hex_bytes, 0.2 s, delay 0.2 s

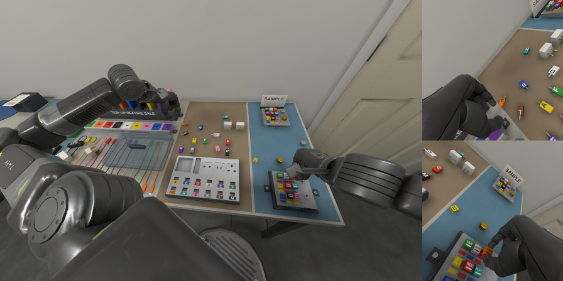R 243 436 205, 0 100 0, 14 -1 99, 4, tips 15 33 124, 16 59 125, 7 44 66, -10 41 59, -21 40 53. L -180 375 446, 0 100 0, -43 0 -90, 10, tips 15 -29 124, 15 -65 125, 7 -43 74, -10 -40 66, -21 -39 60. Base. Head 37 46. Camera 499, -5 78 63, 100 7 0

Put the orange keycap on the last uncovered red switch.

7FC80A80D800800800FFF800800800800800800800800800800800800800800800800800800800800800E62800800800800800800800800800800800800800800800800800800800800
